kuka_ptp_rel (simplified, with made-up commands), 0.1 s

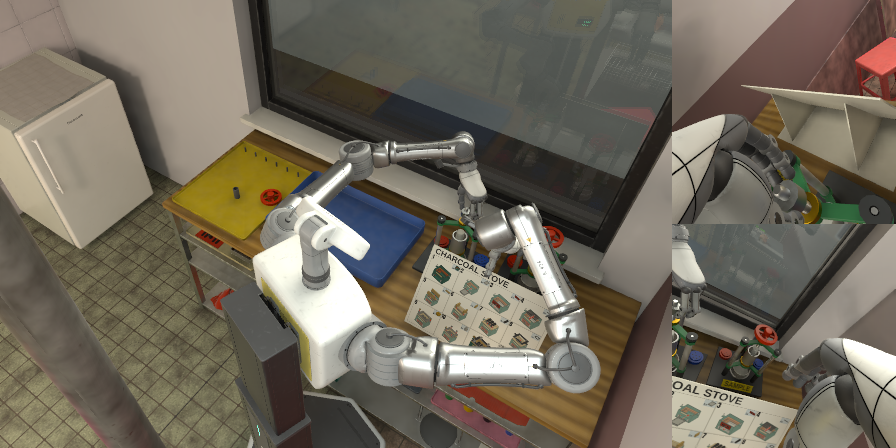R joints 81 66 -39 117 -104 102 -117, 533 -178 1254, 0 0 -100, 100 0 0, 104, tips 9 -10 133, 25 112 135, 6 113 135, -11 113 131. L joints 78 40 -57 69 111 -80 -56, 729 115 1074, 0 2 -100, 15 99 2, 32, tips 15 -26 133, 25 -75 135, 7 -75 135, -11 -44 62. Torso joints 774. Base. Camera -354 -675 2407, 39 55 -74, 82 -58 -1

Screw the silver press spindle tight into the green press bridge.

R: PTP_REL {A1 0.02, A2 -0.04, A3 -0.02, A4 -0.06, A5 -0.02, A6 0.00, A7 -0.03}
L: PTP_REL {A1 0.00, A2 3.10, A3 -3.30, A4 6.49, A5 -5.60, A6 7.17, A7 14.53}
L: GRIP(31.6)
L: SET_ring({ring_x 0.0, ring_y 0.6, ring_z 2.1})
